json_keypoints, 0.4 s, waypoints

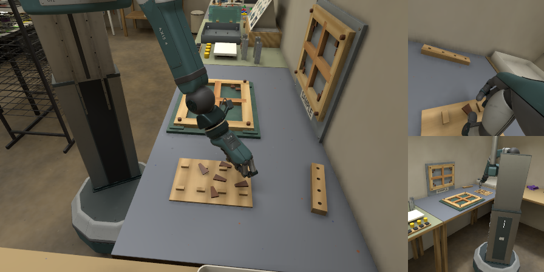R 634 338 852, -5 21 -98, 98 22 0, 16, tips 17 25 106, 17 68 107, 6 44 74. Base. Camera 1037 25 1366, -71 34 -62, 43 90 1
{"arm": {"points": [639.9, 312.9, 969.7, 617.0, 334.0, 852.4, 651.8, 341.8, 852.5], "thumb": [17.0, 25.4, 106.1], "index": [17.1, 68.4, 107.5], "middle": [6.1, 43.6, 74.1]}, "base": [0.0, 0.0, 0.000]}

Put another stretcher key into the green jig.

{"arm": {"points": [637.7, 312.9, 970.6, 614.9, 334.0, 853.3, 649.7, 341.8, 853.4], "thumb": [16.7, 25.8, 106.5], "index": [16.6, 68.5, 107.5], "middle": [6.1, 43.8, 73.8]}, "base": [18.3, 0.0, 0.000]}
